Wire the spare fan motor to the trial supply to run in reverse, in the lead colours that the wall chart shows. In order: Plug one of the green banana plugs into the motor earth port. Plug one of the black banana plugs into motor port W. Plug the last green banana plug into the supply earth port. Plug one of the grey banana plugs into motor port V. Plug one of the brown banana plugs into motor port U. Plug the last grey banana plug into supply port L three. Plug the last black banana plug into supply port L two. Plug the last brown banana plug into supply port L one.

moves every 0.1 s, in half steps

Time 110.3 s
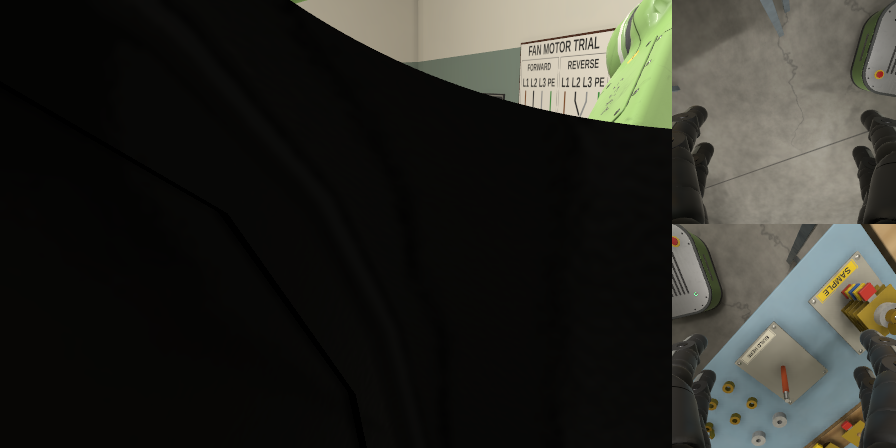C514 R558557354499599510561493579126t518426647i518574647m482574647r482426647e516516287 L454566412510599505468508406126t518574647i518426647m482426647r482574647e420525340

R499498498 L499498498
R499492498 L499492498
R499478498e501482502 L499478498e501480502
R499462498e501464502 L499462498e501464502
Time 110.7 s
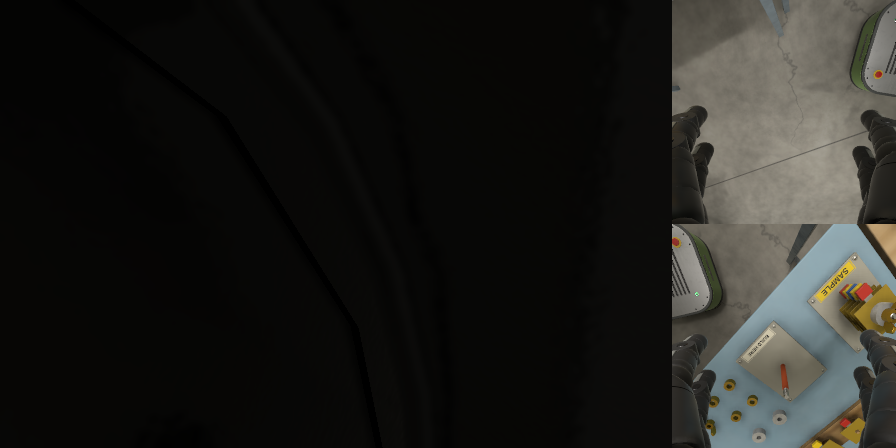C514 R558554354499599510561493579126t518426647i518574647m482574647r482426647e516515287 L454563412510599505468508406126t518574647i518426647m482426647r482574647e420524340

R498452497e501454502 L499452498e501454502
R498454497e501456502 L498454497e501456502
R499462498e501460502 L498460497e501460502
R499478498e501474502 L499476498e501472502
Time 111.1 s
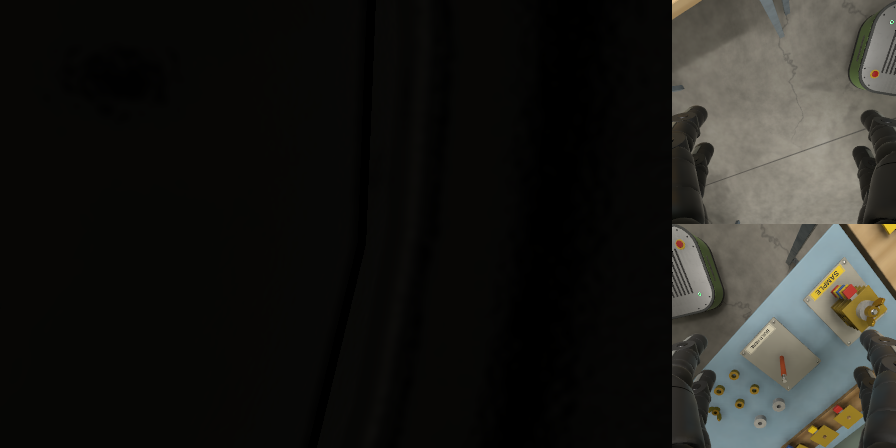C514 R558546354499599510561493579126t518426647i518574647m482574647r482426647e516505287 L454555412510599505468508406126t518574647i518426647m482426647r482574647e420515340

hold
hold
hold
hold
hold
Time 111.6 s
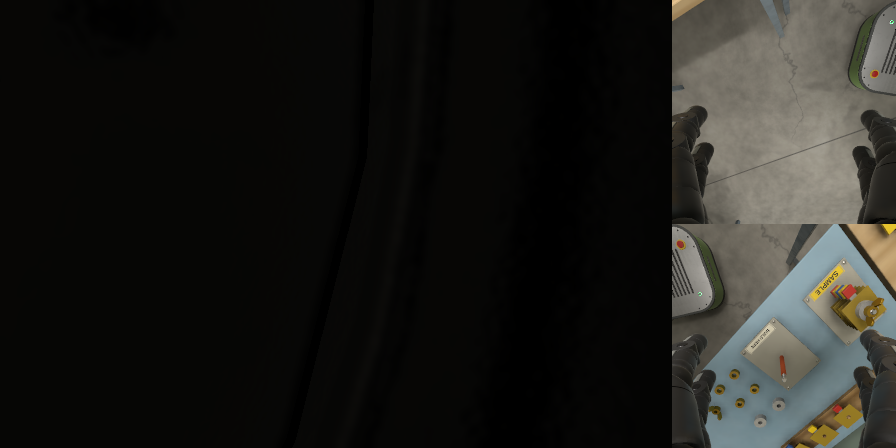C514 R558545354498600510561493579126t518426647i518574647m482574647r482426647e516504287 L454554412510599505468508406126t518574647i518426647m482426647r482574647e420513340

B500501499
B500503497
B501507494
B501510490
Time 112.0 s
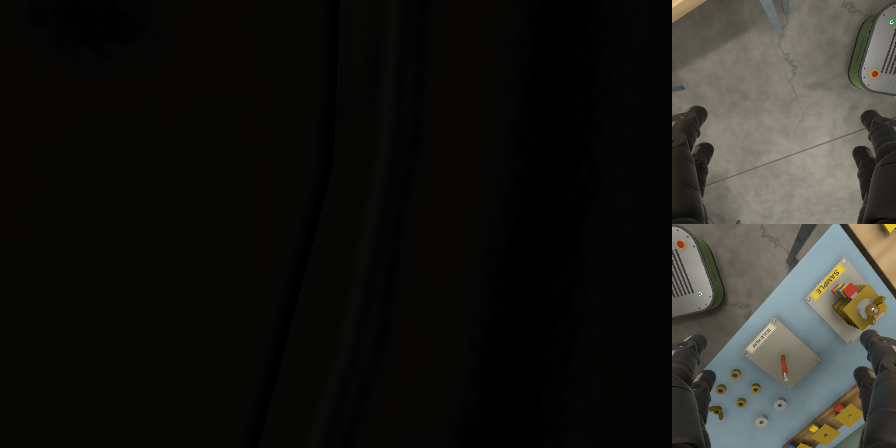C514 R558545353498599510561493579126t518426647i518574647m482574647r482426647e515504287 L454554413510599505467508406126t518574647i518426647m482426647r482574647e420513341

B501514487
B501517484
B502521481
B502524478
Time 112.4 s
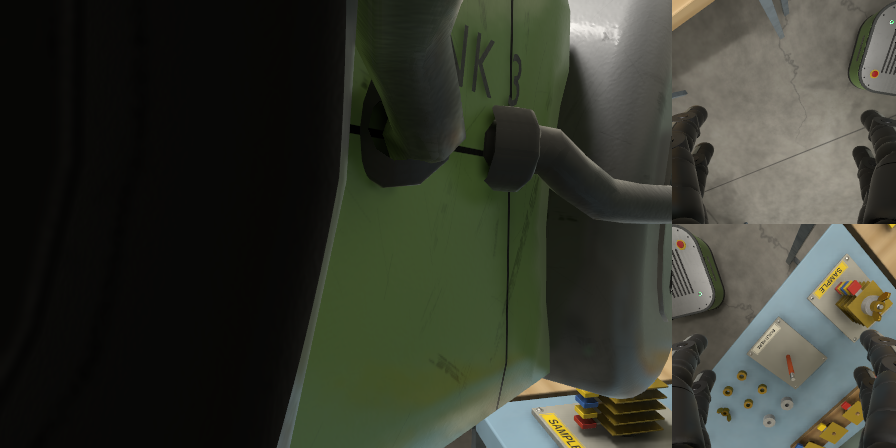C514 R556545352499599510565493576126t518426647i518574647m482574647r482426647e510504287 L455554416510599504463508407126t518574647i518426647m482426647r482574647e418513345

B503527475
B503529472
B503533469
B503536467
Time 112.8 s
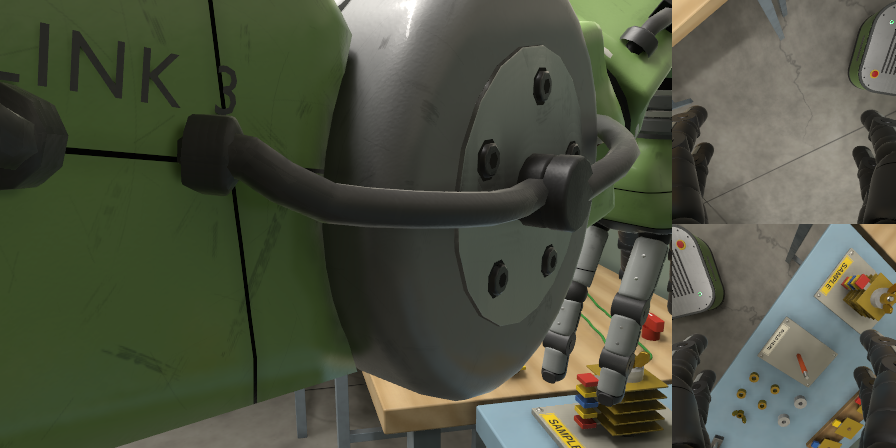C514 R554545349500599510570493571126t518426647i518574647m482574647r482426647e502504288 L457554420511599504457508410126t518574647i518426647m482426647r482574647e414513353

B504539464
B505541461
B505545458
B506548456
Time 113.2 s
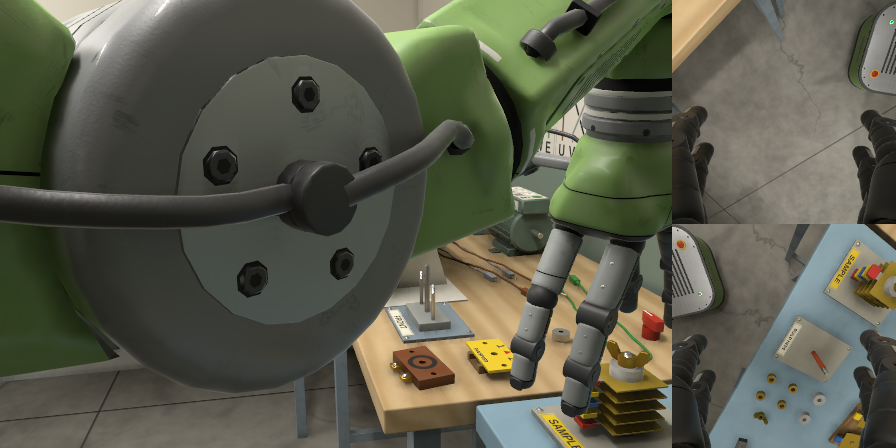C514 R549545345501599510577493563126t518426647i518574647m482574647r482426647e490504291 L460554426511599503447508416126t518574647i518426647m482426647r482574647e411513365

B506550453
B506551451
B506554449
B507557447
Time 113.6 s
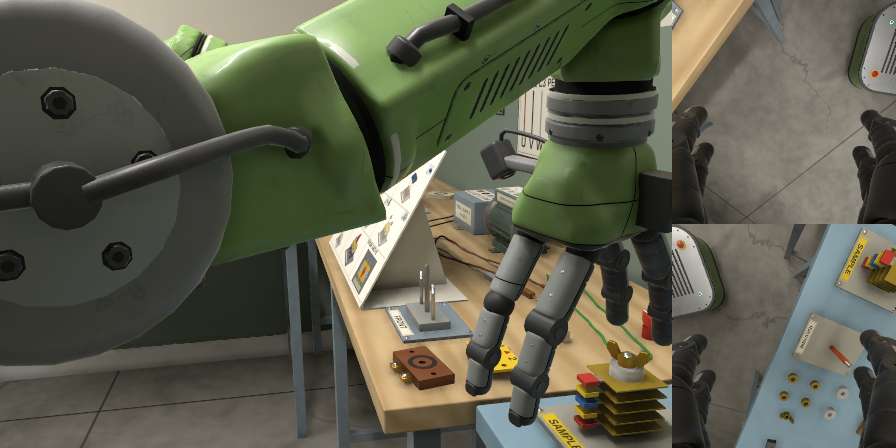C514 R541545341502599510586493550126t518426647i518574647m482574647r482426647e476504295 L467554435511599501434508425126t518574647i518426647m482426647r482574647e408513381

B507559445
B507560444
B508562442
B508564440
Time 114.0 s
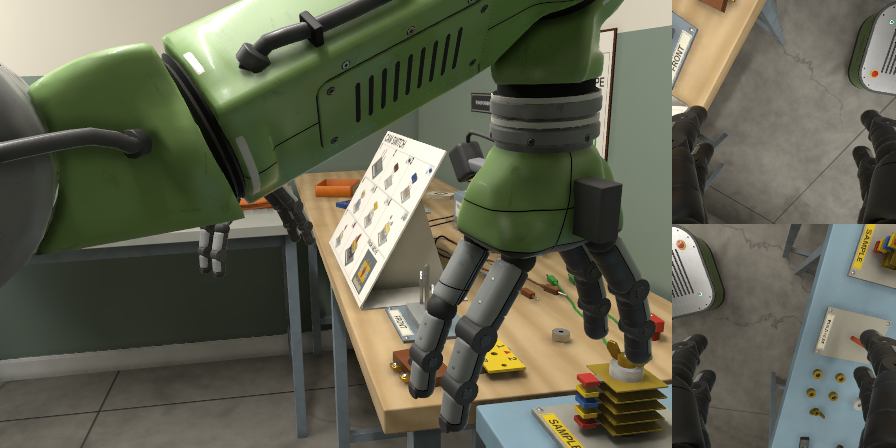C514 R532545337504599509593493535126t518426647i518574647m482574647r482426647e461504303 L474554442511599499423508437126t518574647i518426647m482426647r482574647e408513399

B509565439
B509566438
B509567437
B509569435
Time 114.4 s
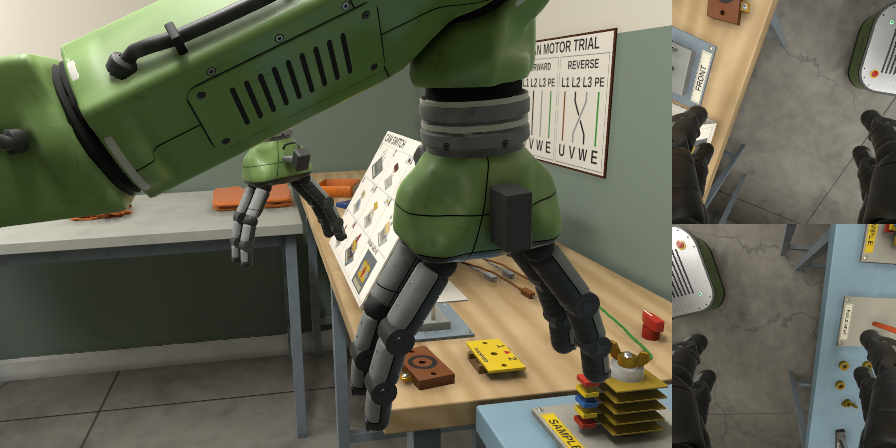C514 R522545335506599508598493517126t518426647i518574647m482574647r482426647e446504315 L485554449511599497413508452126t518574647i518426647m482426647r482574647e411513419

B509570434
B509570434
R498498501 B509570434
B510571434
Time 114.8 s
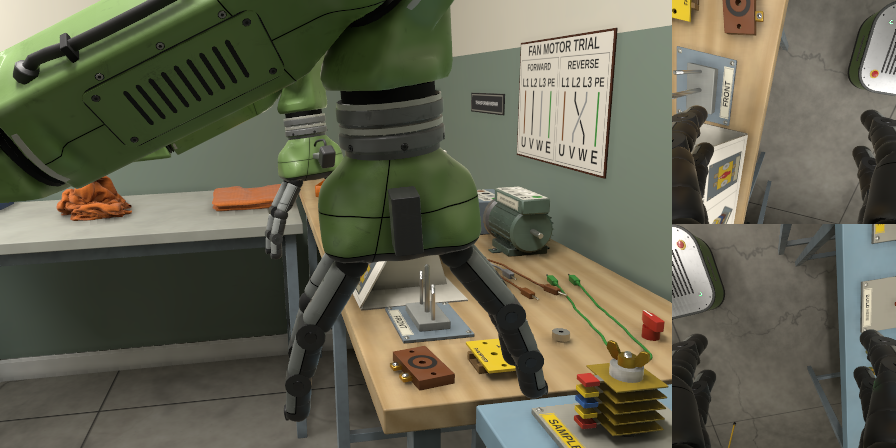C514 R511545335507599507600493498126t518426647i518574647m482574647r482426647e432504330 L496554454510599495405508470126t518574647i518426647m482426647r482574647e418513439

B510571433
B510571433
B509571433
B509571434
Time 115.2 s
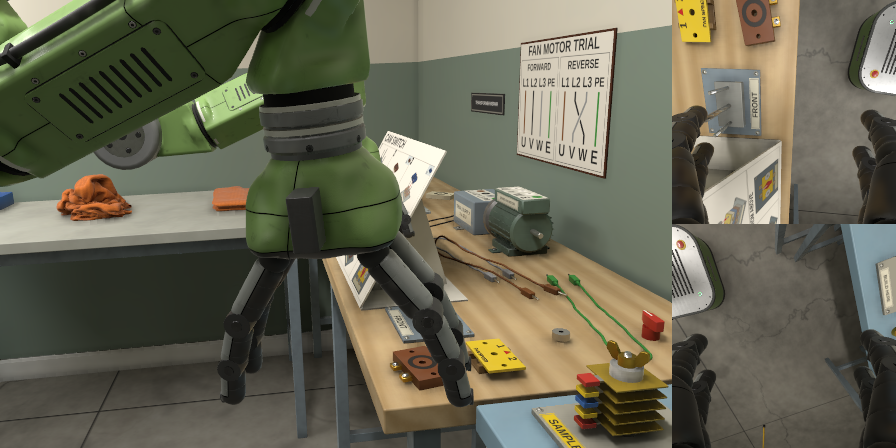C514 R501545338508599506597493478126t518426647i518574647m482574647r482426647e422504348 L510554457509599493401508489126t518574647i518426647m482426647r482574647e430513457

B509570434
B509569435
B509569435
B509568436
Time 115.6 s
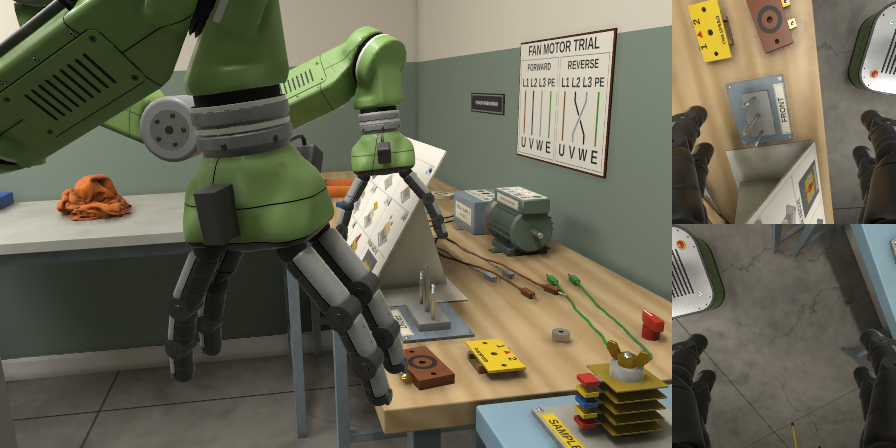C514 R491545341509599504592493462126t518426647i518574647m482574647r482426647e416504367 L520554457507599491401508506126t518574647i518426647m482426647r482574647e444513473

B509566438
B509565439
B508564440
B508562441
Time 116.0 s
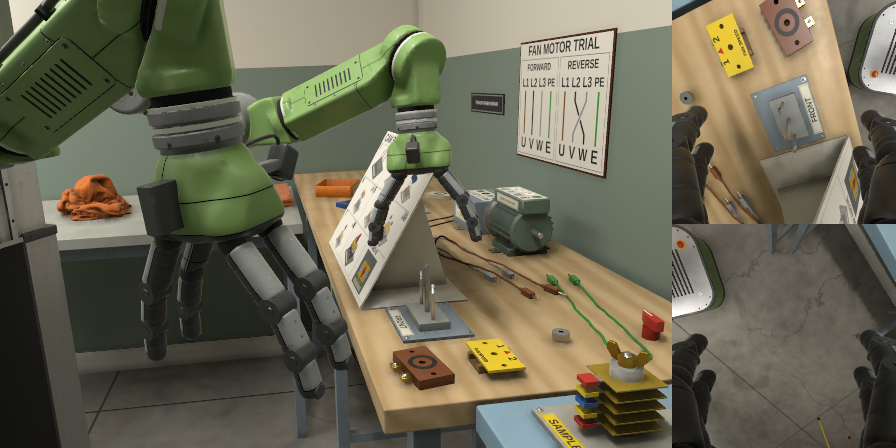C514 R483545347510599502584493446126t518426647i518574647m482574647r482426647e413504386 L533554455506599490403508525126t518574647i518426647m482426647r482574647e460513484

B507561443
B507559445
B507557447
B507554449
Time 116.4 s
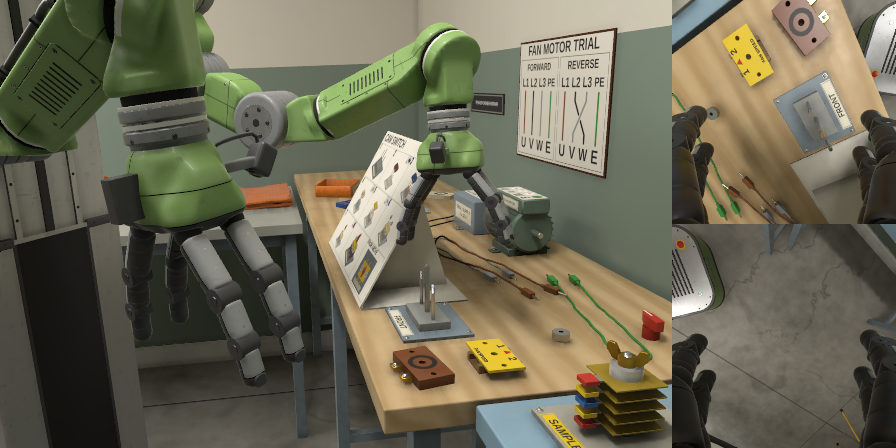C514 R476545353510599501573493433126t518426647i518574647m482574647r482426647e414504403 L543554452504599489409508540126t518574647i518426647m482426647r482574647e476513492

B506552451
B506550453
B505548455
B505545458
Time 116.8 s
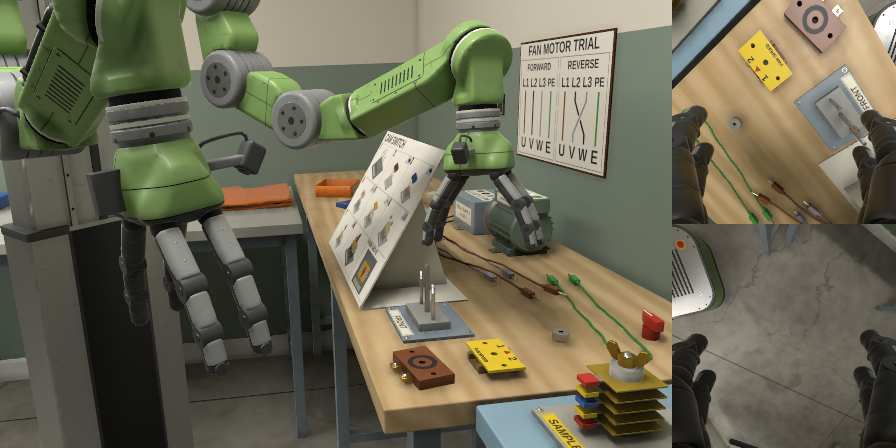C514 R471545360510600499562493422126t518426647i518574647m482574647r482426647e416504417 L553554447502599489416508554126t518574647i518426647m482426647r482574647e491513497

B505542460
B504539463
B503537466
B503534469
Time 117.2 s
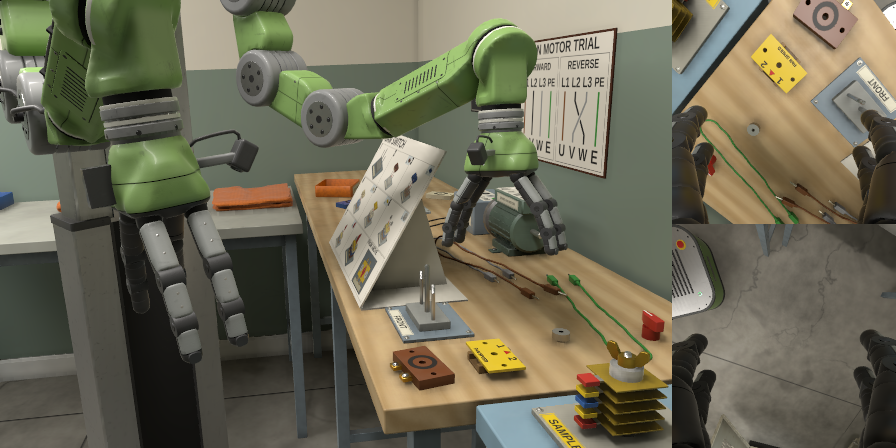C514 R467545365510600498553493415126t518426647i518574647m482574647r482426647e420504428 L559554442501599489423508563126t518574647i518426647m482426647r482574647e503513499

B503531472
B503527474
B503524477
B502521480
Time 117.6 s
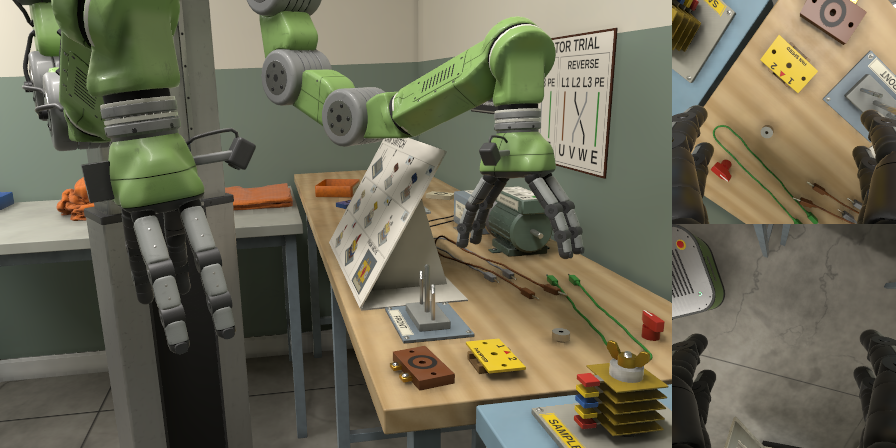C514 R466545369510600497547493412126t518426647i518574647m482574647r482426647e423504436 L562554440500599489428508569126t518574647i518426647m482426647r482574647e511513500

B501517484
B501514487
B501511490
B501508493
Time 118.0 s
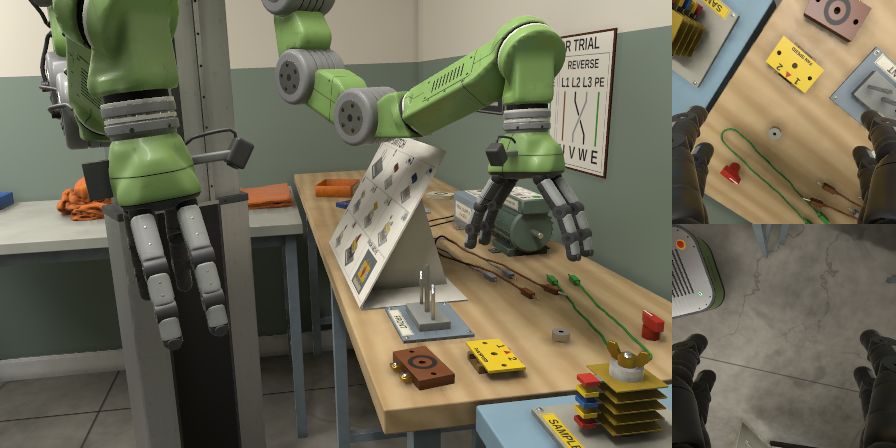C514 R465545371509600497543493410126t518426647i518574647m482574647r482426647e425504439 L564554437500599489431508572126t518574647i518426647m482426647r482574647e516513500

hold
hold
hold
hold
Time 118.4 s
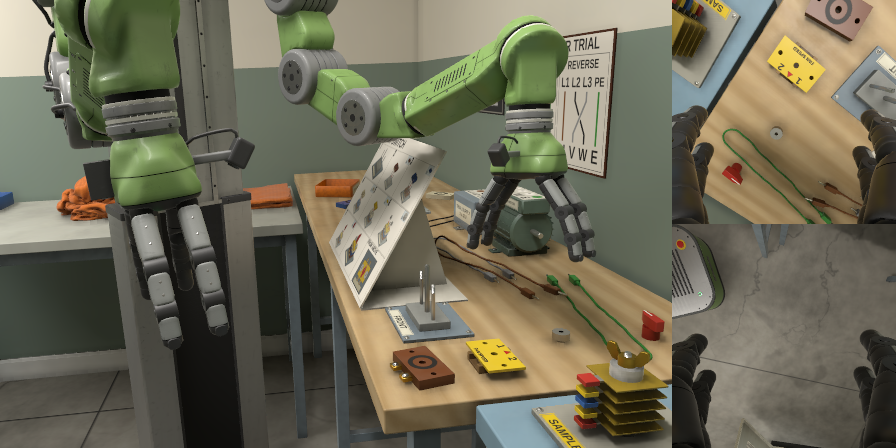C514 R465545371509600497542493409126t518426647i518574647m482574647r482426647e425504440 L565554437499599489431508572126t518574647i518426647m482426647r482574647e516513500

hold
hold
hold
hold
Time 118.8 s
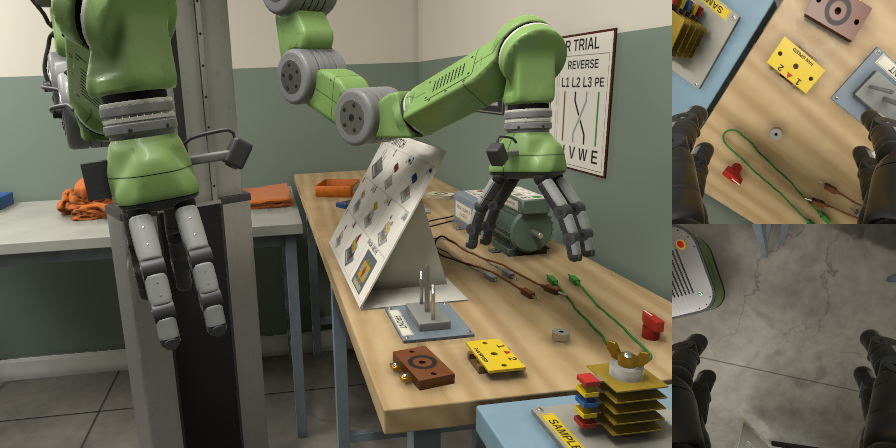C514 R464545371509599497542493409126t518426647i518574647m482574647r482426647e425504440 L565554437500599489431508572126t518574647i518426647m482426647r482574647e516513500

hold
hold
hold
hold
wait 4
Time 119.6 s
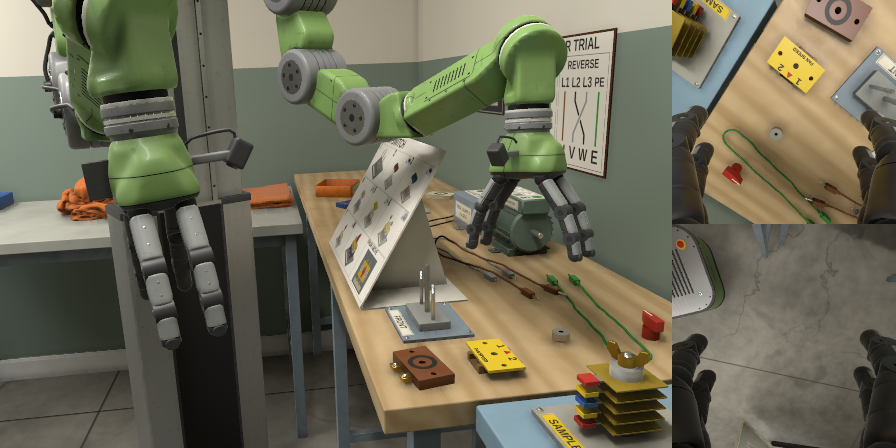C514 R464545371509600497542493409126t518426647i518574647m482574647r482426647e425504440 L565554437500599489431508572126t518574647i518426647m482426647r482574647e516513500

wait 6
L504498505
Re500502497 L514500512500496500500e506490501
L527500523503492500500
L538500534504488499500
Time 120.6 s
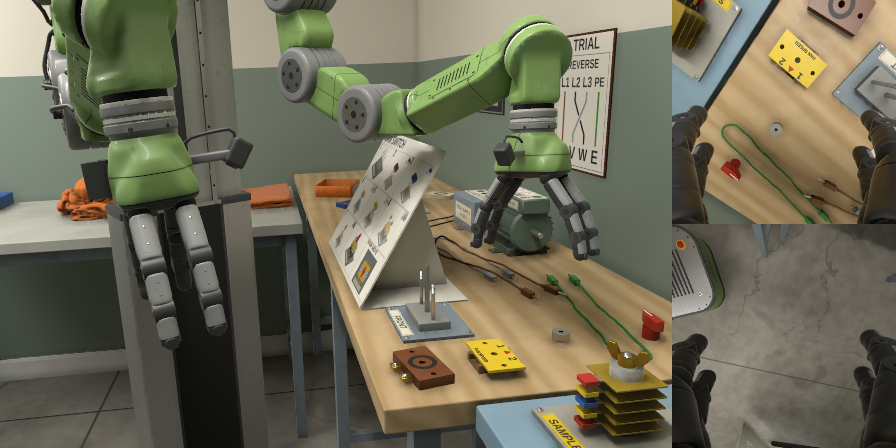C514 R464545371510599497542493409126t518426647i518574647m482574647r482426647e425504440 L568554439500599489429507570126t518574647i518426647m482426647r482574647e518512501

L545500544504486499500
L548500552503484500500
L545498558503484500500
L541498562503482500500
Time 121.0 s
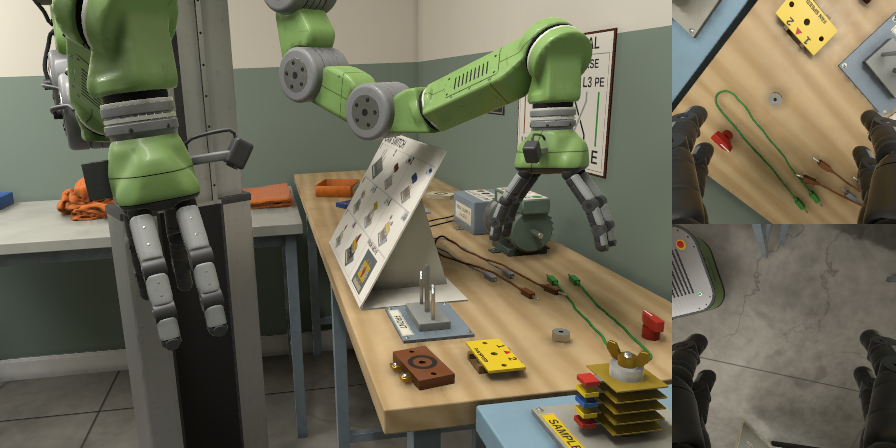C514 R465545371509599497542493409126t518426647i518574647m482574647r482426647e425505440 L577554447500600492423506563126t518574647i518426647m482426647r482574647e521511504

L534496560503482500500
L526496555503484500500
L516496545500488500500
L509498533500492500500
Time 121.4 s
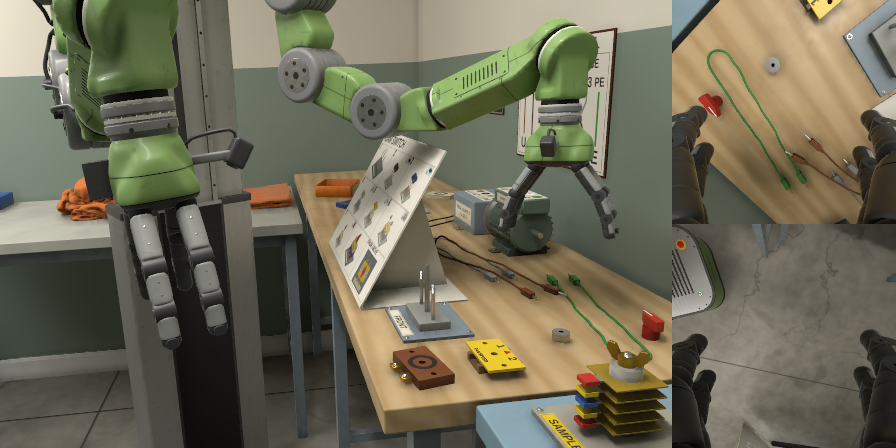C514 R465545371509599497542493409126t518426647i518574647m482574647r482426647e425505440 L584554460501600493415504553126t518574647i518426647m482426647r482574647e523512509

L503498518
hold
hold
hold
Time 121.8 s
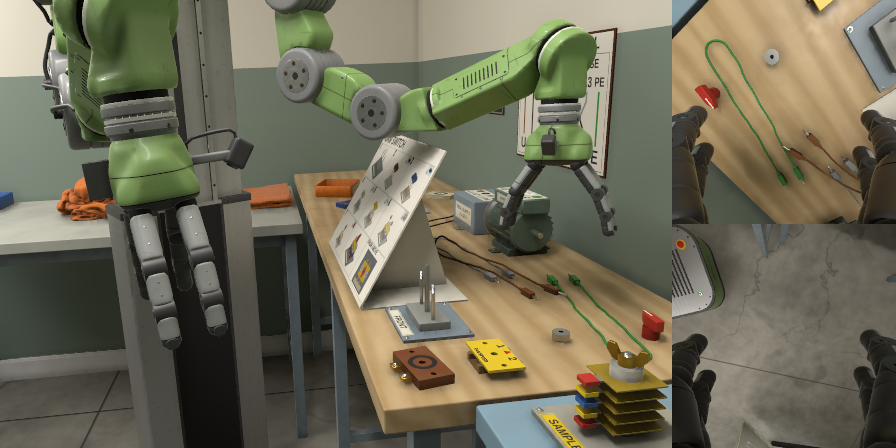C514 R465545371509600497542493409126t518426647i518574647m482574647r482426647e425505440 L584554462501600493414504552126t518574647i518426647m482426647r482574647e523512509

hold
hold
L497498502
hold
L497498502
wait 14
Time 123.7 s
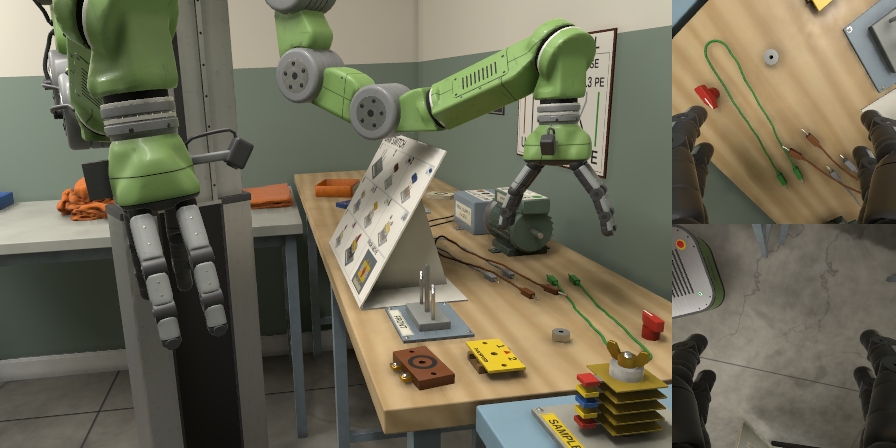C514 R465545371509600497542493409126t518426647i518574647m482574647r482426647e425505440 L584554463501600493414504552126t518574647i518426647m482426647r482574647e523512510

L508498497500498500500t500494500i500506500m500506500r500494500
L517498493500496500500t500489500i500511500m500511500r500489500
L532500489500494500500t500488500i500512500m500512500r500488500
L541502488502494499500t500491500i500511500m500511500r500489500
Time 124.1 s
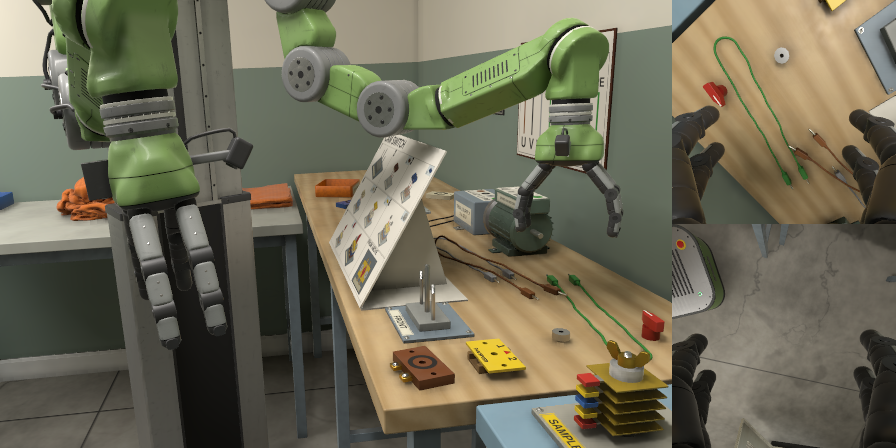C514 R464545371509599497542493409126t518426647i518574647m482574647r482426647e425505440 L589554461501600494413504549109t518562647i518438647m482438647r482562647e526511508

L545504490503492500500t500493500i500511500m500511500r500489500
L544506495500490500500t500495500i500511500m500511500r500489500
L544508502500488500500t500495500i500511500m500511500r500489500
L543512508502488499500t500494500i500511500m500511500r500489500
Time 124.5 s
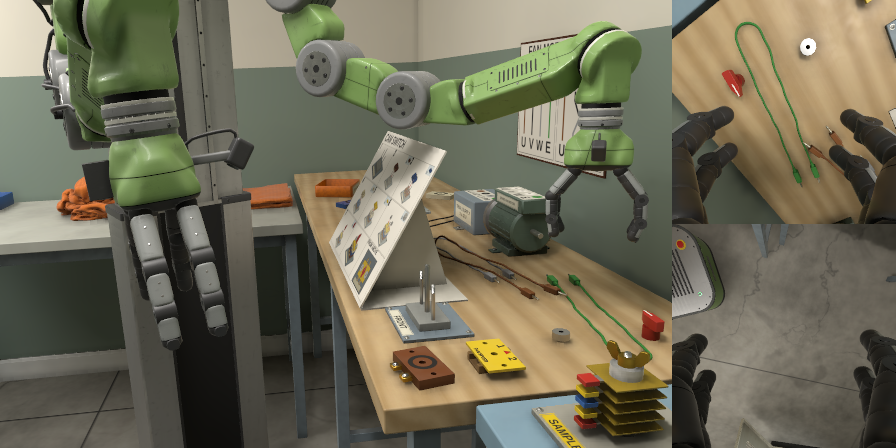C514 R465545371509599497542493409126t518426647i518574647m482574647r482426647e425505440 L599556460500600495409502542089t518555647i518450647m482450647r482550647e534507504

L539516516502486499500t500493500i500511500m500511500r500489500
L534520520502486499500t500492500i500511500m500511500r500489500
L529522526502486499500t500491500i500512500m500512500r500488500
L527524530502484499500t500491500i500512500m500512500r500488500
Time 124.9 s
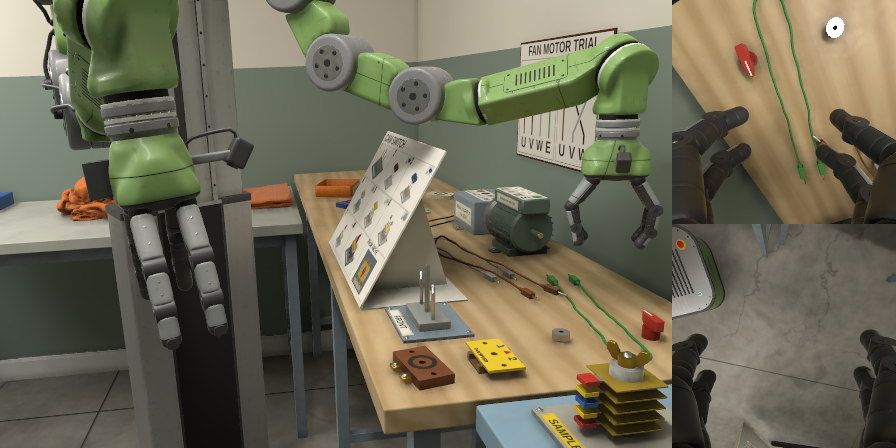C514 R465545371509599497542493409126t518426647i518574647m482574647r482426647e425505440 L606560463500600497406501534069t518547647i518462647m482462647r482538647e539505504

L521528532503484500500t500491500i500512500m500512500r500488500
L516530533503484500500t500491500i500512500m500512500r500488500
L512532531503484500500t500488500i500512500m500512500r500488500
L509532528502484499500t500488500i500506500m500506500r500494500
